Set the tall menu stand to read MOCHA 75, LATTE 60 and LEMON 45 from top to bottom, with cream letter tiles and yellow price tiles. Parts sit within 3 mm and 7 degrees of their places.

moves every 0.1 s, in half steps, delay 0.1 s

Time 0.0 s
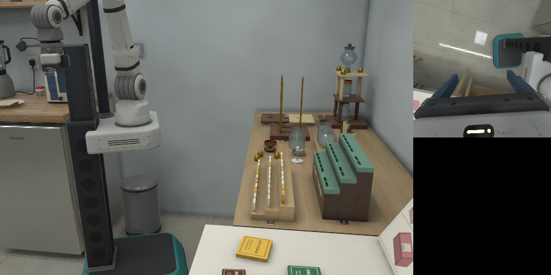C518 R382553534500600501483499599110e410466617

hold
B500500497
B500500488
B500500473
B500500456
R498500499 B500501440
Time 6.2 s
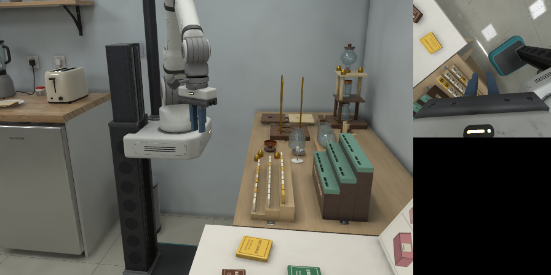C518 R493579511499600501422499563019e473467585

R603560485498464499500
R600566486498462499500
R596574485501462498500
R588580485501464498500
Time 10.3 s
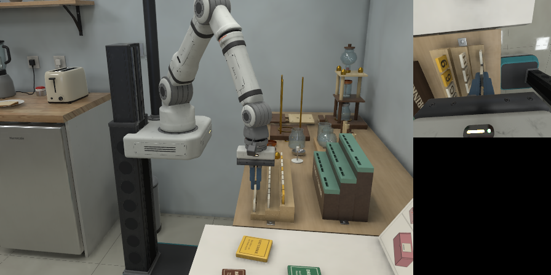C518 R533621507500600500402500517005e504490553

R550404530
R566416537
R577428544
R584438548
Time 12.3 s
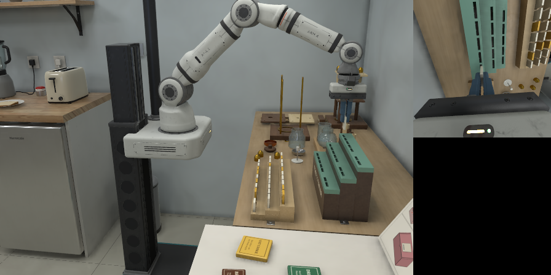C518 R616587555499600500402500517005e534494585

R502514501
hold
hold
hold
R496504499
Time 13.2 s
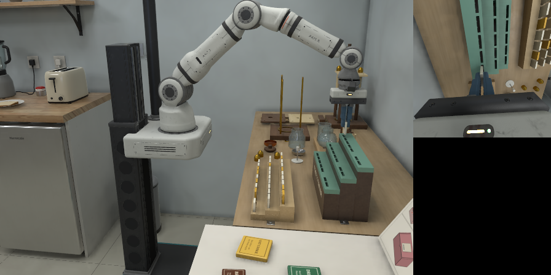C518 R616591555500600500402500517005e536496585

hold
hold
R499504502
R499510502
R500516500
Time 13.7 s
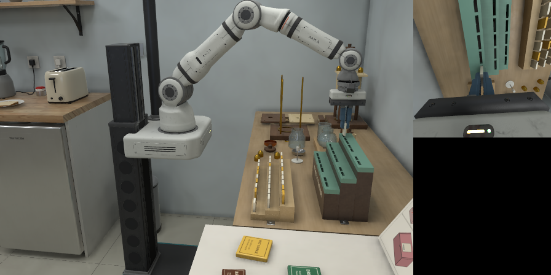C518 R616592556500600500402500517005e536496585

R500516500
R500518500
R500516500
hold
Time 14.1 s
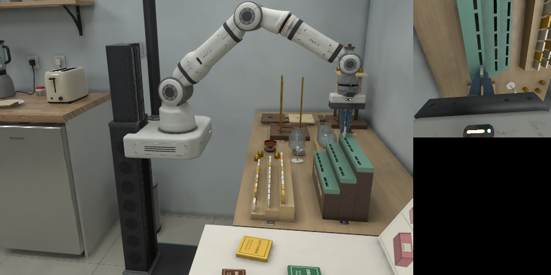C518 R616595556500600500402500517005e537497584

R500502500
hold
hold
R500502500500500500513
hold
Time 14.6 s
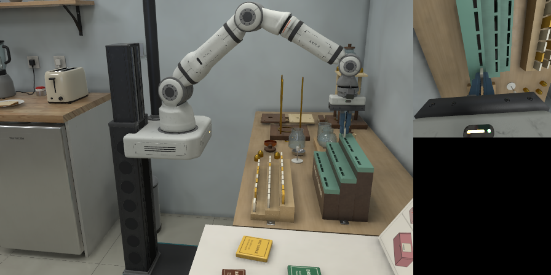C518 R616596556500600500402500517005e537498584

hold
R500500500
hold
hold
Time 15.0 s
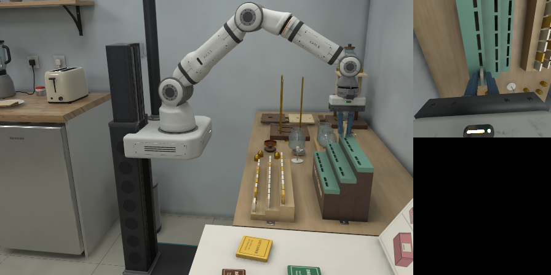C518 R616597556500600500402500517018e538498584

hold
hold
R500488500
R498474499
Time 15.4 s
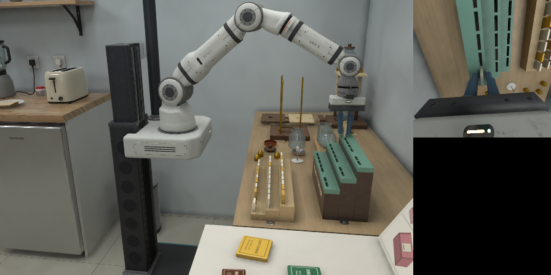C518 R616597556500600500402500517018e538498584

R496454501
R489446503
R467454507
R438476511500500500504
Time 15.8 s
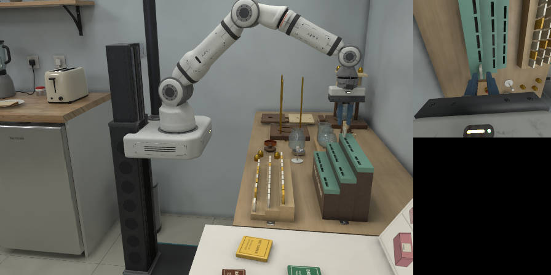C518 R615588556500600500402500517018e535495585

R414500514
R403518517
R399534517
R401540518
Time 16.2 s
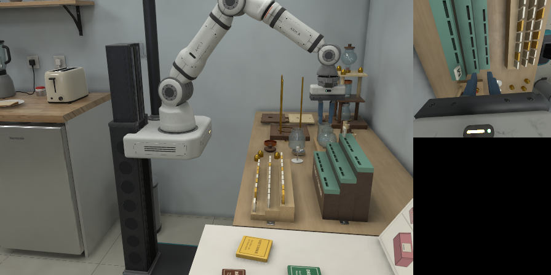C518 R597589559501600500402501517022e524485588

R403546517
R405550517
R407556516
R409562517
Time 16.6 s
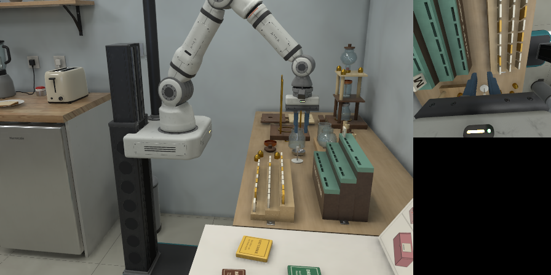C518 R577599563501600500402501517022e514478590

R414566516
R418572515
R429576512
R445580510
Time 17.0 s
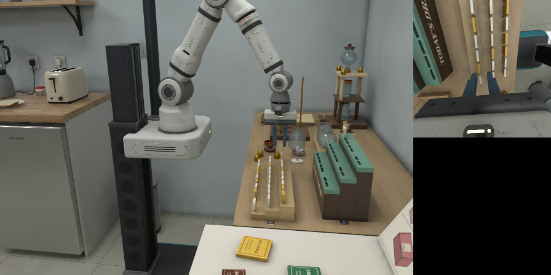C518 R560613566500600500402501517022e512477589

R469576505
R487568500
R498548499
R500530500
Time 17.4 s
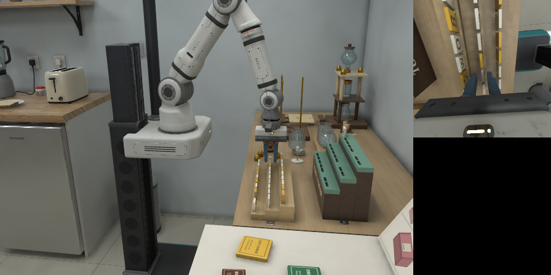C518 R554627567500600500402500517022e520483584

hold
hold
hold
R500500500
R500500500500500500478
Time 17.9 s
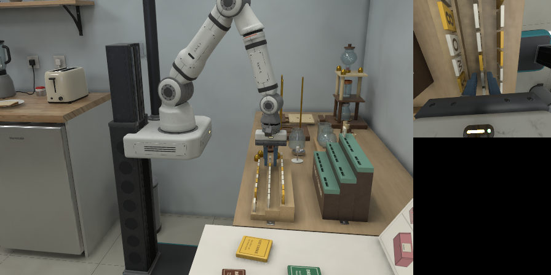C518 R554630567500600500402500517022e522485583

hold
hold
hold
hold
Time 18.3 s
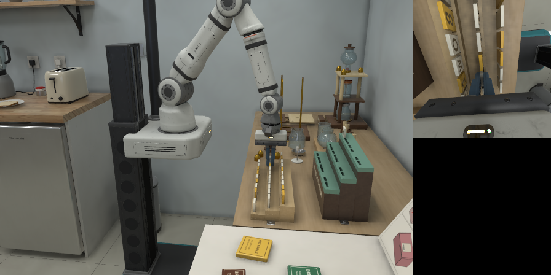C518 R554630567500600500402500517006e523485583

hold
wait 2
R502486501
R502468501
R502438499
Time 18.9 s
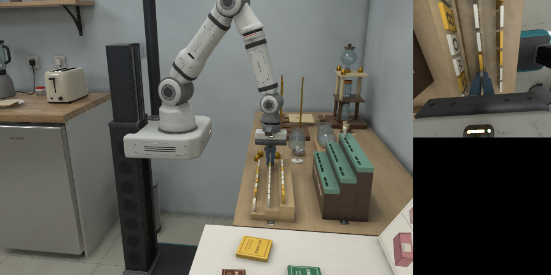C518 R554628567500600500402500517005e522485583

R505414497
R519398493
R539396489
R562404481
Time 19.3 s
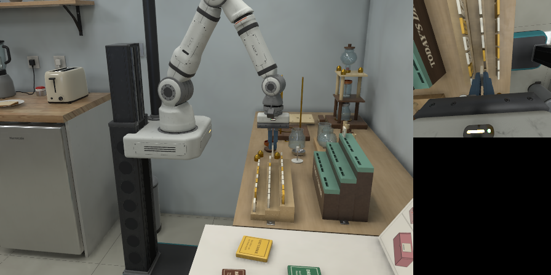C518 R557611566501600500402501517005e511477589

R576416475
R588426470
R593434469
R600442467
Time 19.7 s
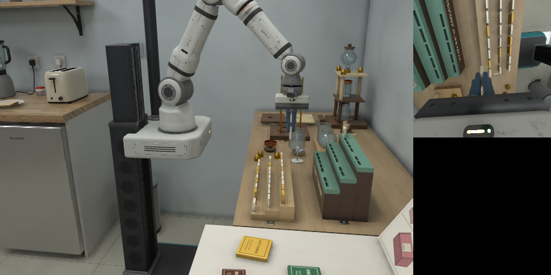C518 R575592560500600500402500517005e510476590

R602448468
R604456467
R605460465
R603470464
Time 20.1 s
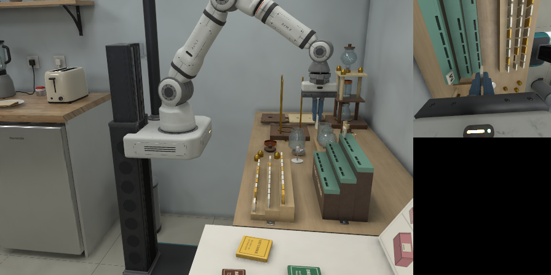C518 R594583554500600500402500517005e517481588

R598480467
R578498476
R558514482
R530536490
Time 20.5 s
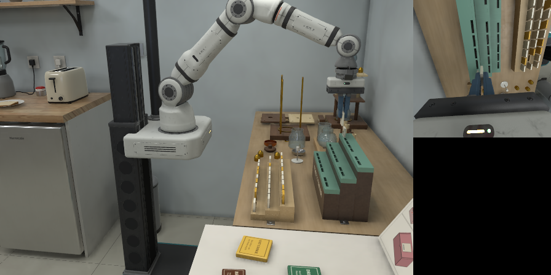C518 R612581548499600500402499517005e530491583

R511550497
R500548500
R498532501
R498514499
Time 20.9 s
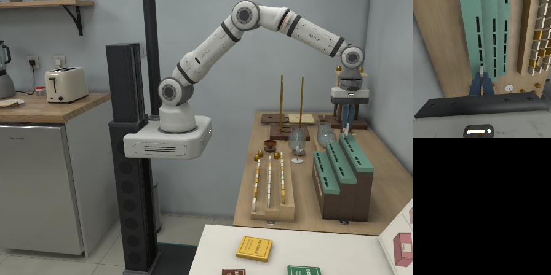C518 R615589547500600500402500517005e535497581

hold
hold
R500506500
R500512500
R500518500
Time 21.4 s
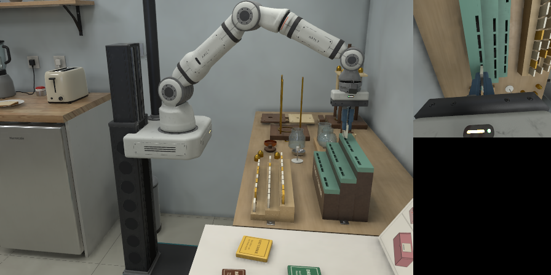C518 R614591547500600500402500517005e535497581

R500520500
R498520501
R500518500
R500512500
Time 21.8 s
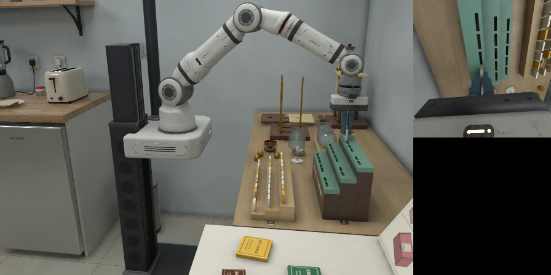C518 R614595547500600500402500517005e537498580

hold
hold
R500502500502500501513
hold
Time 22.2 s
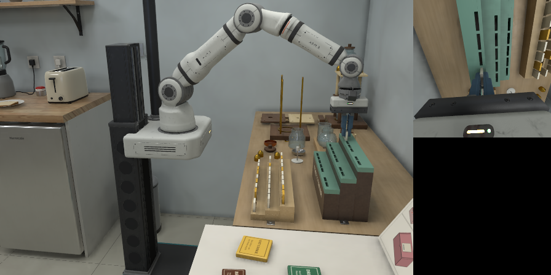C518 R614596547500600500402500517005e537499580

hold
hold
hold
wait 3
R498486499
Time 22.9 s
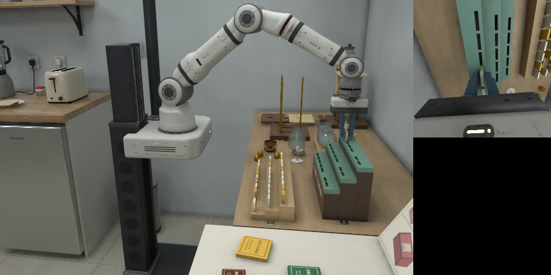C518 R615597547500600501402500517018e537499580

R498474499
R498458501
R492454506
R470464516
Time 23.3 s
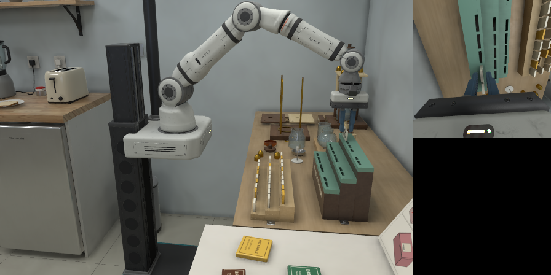C518 R614591547500600501402500517018e536498580

R445482529
R423502541
R412518551
R407532551
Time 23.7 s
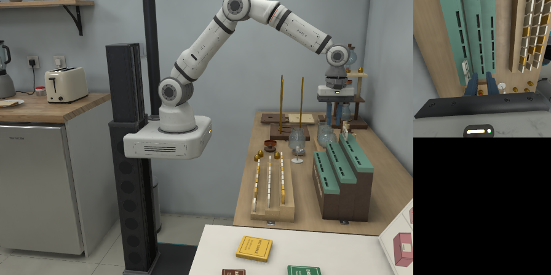C518 R602588554500600500402500517018e528489584

R408540549
R410548548
R415554547
R420562545499500502500
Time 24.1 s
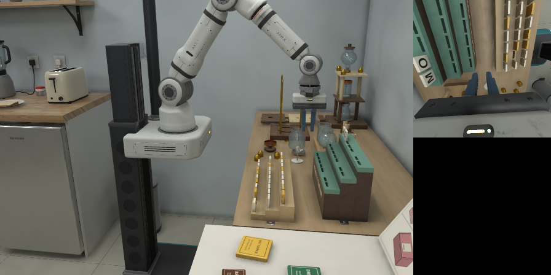C518 R584597564500600500402500517018e518480590

R425570540
R435580535
R448584528
R465580519
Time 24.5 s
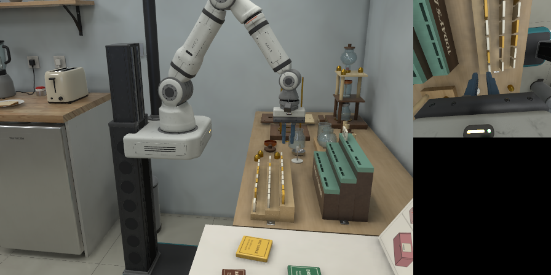C518 R569612572500600500402500517018e516479592

R483570509
R495550503
R498530501
R500512500
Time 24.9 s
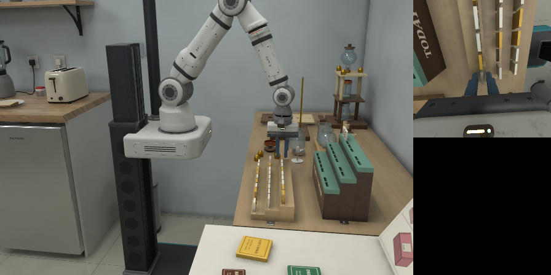C518 R566625574500600500402500517018e524484589

R500504500
hold
hold
R500498500500500500482
hold
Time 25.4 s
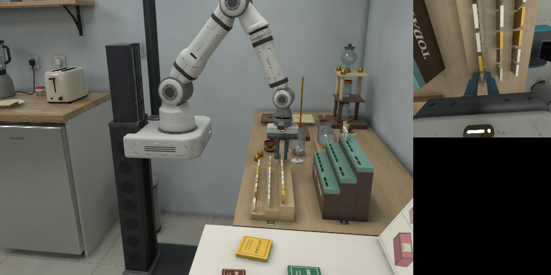C518 R566626574500600500402500517018e525486589

hold
hold
hold
hold
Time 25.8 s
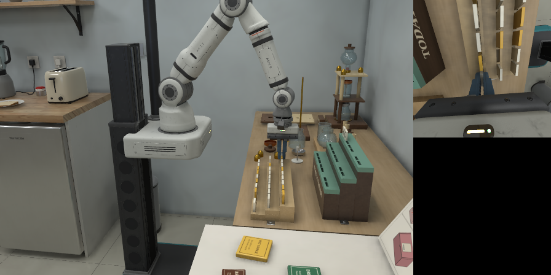C518 R566626574500600500402500517005e525485589

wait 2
R500488500
R500470500
R500440500
R502416499
R514400489
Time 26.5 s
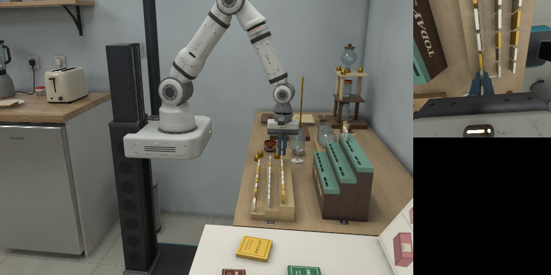C518 R566620574500600500402500517005e521482590

R525396478
R543400467
R554408458
R565418451
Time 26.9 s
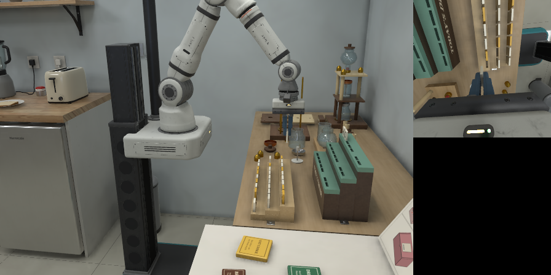C518 R571599570500600500402500517005e510475593

R571426446
R576434443
R578440442
R581448439
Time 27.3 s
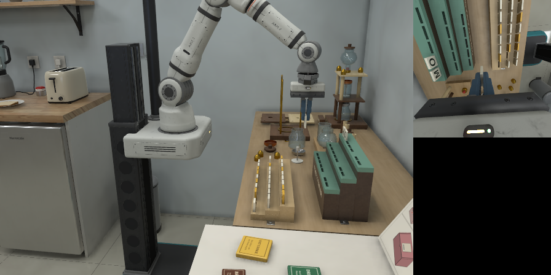C518 R585584559499600500402499517005e512477590

R584456436
R587472434
R584492436
R568524447
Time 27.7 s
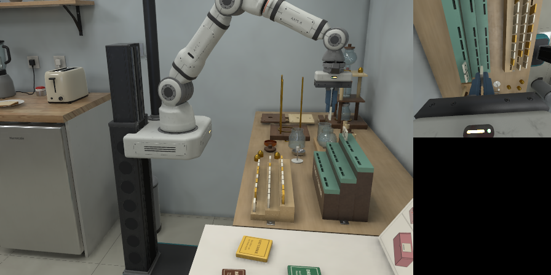C518 R602574546499600500402499517005e523486583

R549550463
R524566482
R508568494
R500554500
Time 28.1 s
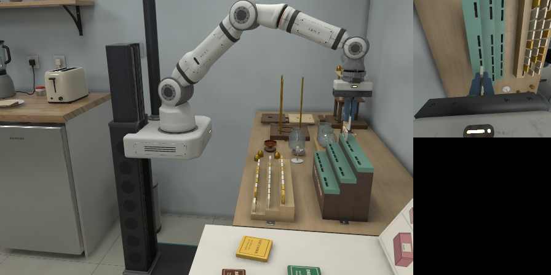C518 R613583538499600500402499518005e534497577

R500534500
hold
R498504501
hold
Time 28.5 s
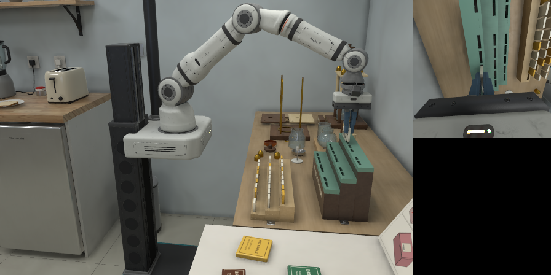C518 R613591538500600500402499518005e535499576

R500500500
hold
R500504500
R500510500
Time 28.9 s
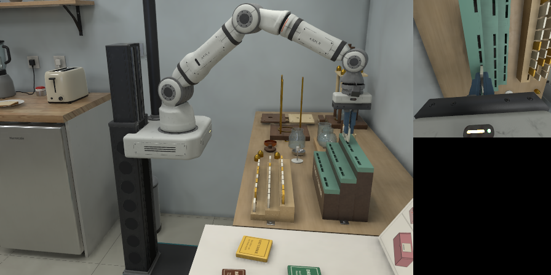C518 R613591538500600500402500518005e535499576

R500518500
R500520500
R500520500
R500518500
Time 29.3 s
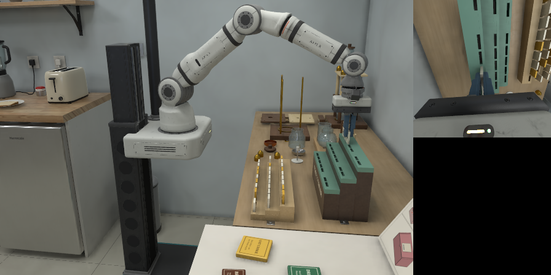C518 R613594538499600500402499518005e536500576

hold
hold
hold
R500502500500500500513
hold
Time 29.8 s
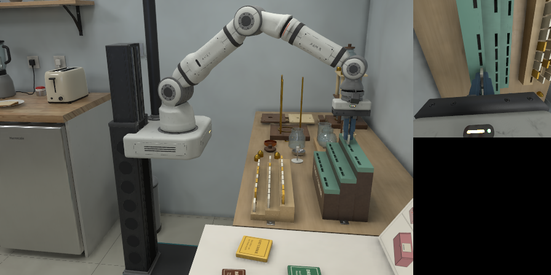C518 R613596538500600500402500518005e537501576

hold
hold
hold
hold
hold
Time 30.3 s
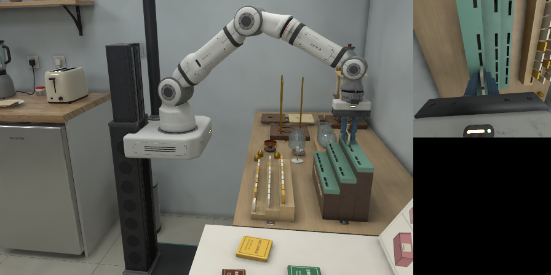C518 R613597538500600500402500517018e537501576

hold
R498486499
R498472499
R496454499
R489446495
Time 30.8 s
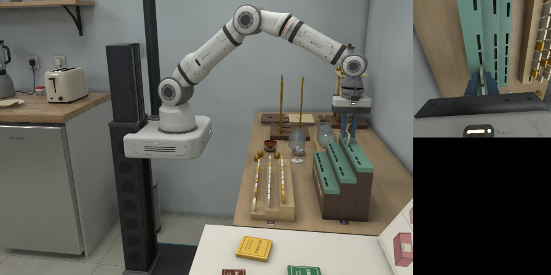C518 R613593538500600500402500517018e536500576

R465454479
R436472462
R415494449
R407508443
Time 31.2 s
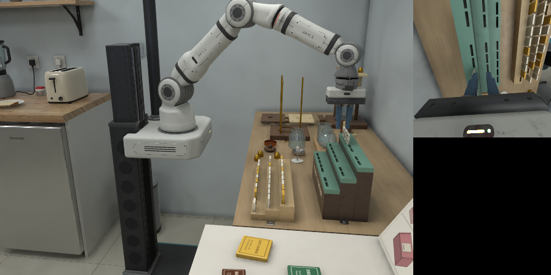C518 R604585533500600500402500518018e530494576

R403522441
R403528441
R404534444
R408538445
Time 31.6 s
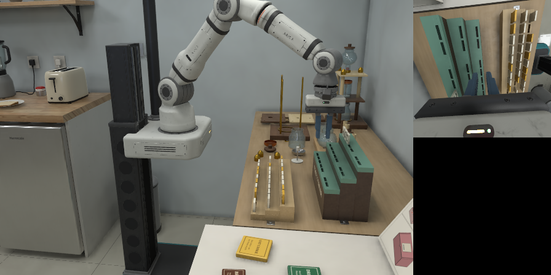C518 R584590521500600500402500518018e520489571

R409544448
R410546446
R412550446
R413554449
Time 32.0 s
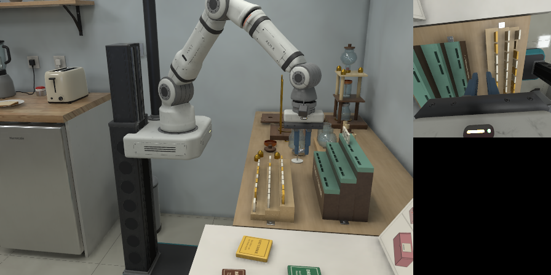C518 R566599510500600501402500517018e513487565

R416562452
R420568453
R429574458
R440580463
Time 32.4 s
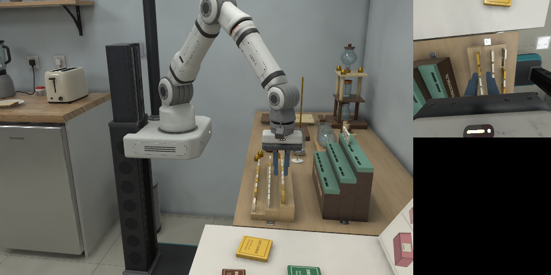C518 R549612500500600501402500517018e508490556

R459578475
R477570487
R492550498
R498532499
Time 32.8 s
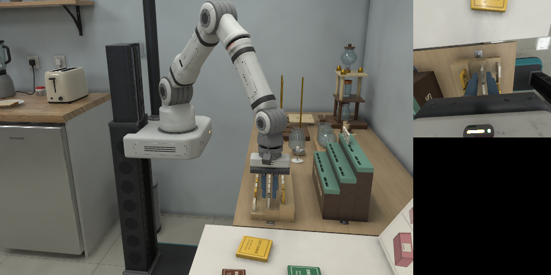C518 R542627496500600501402500517018e508498547

R500514500
hold
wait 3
R500500500500500500482
hold
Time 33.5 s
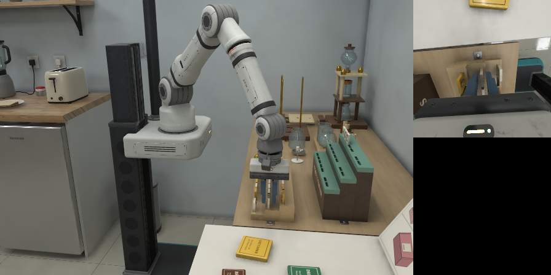C518 R542630496500600500402500517018e509500545

hold
hold
hold
hold
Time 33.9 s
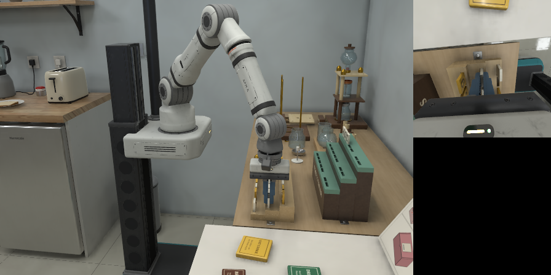C518 R542630496500600500402500517005e509500545

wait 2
R500486500
R500470500
R500444500
R503424503
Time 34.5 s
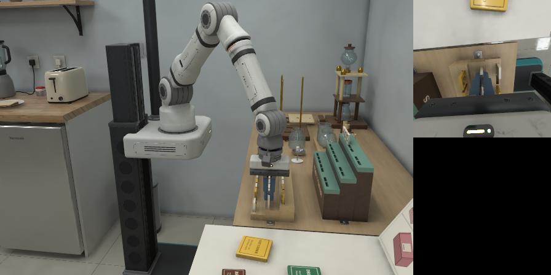C518 R542626496500600500402500517005e508499547

R518408510
R537406517
R560418529
R579430536
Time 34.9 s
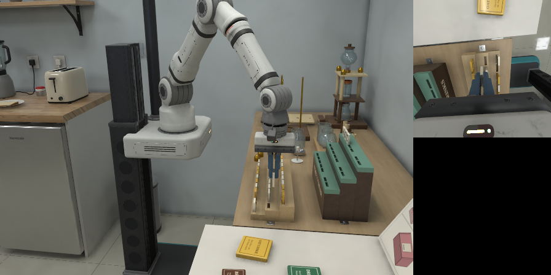C518 R546608498500600500402500518005e506490555

R589444544
R593454545
R597462546
R599466547
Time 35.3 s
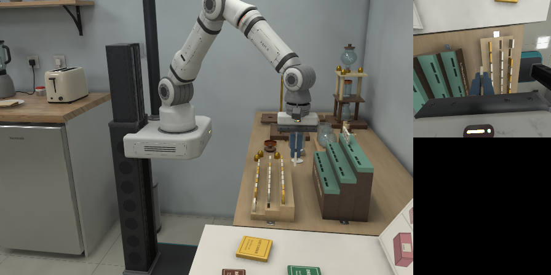C518 R565597507499600500402499517005e511488562

R598472548
R598476548
R600478549
R600482549
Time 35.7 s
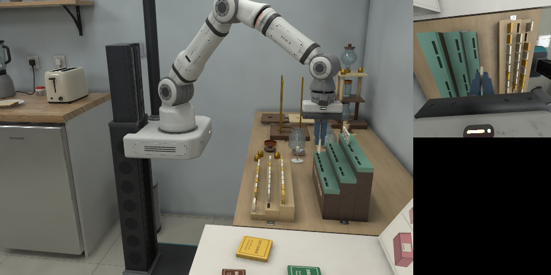C518 R585591516499600500402499518005e519490567

R599488547
R593492545
R578498538
R560502531
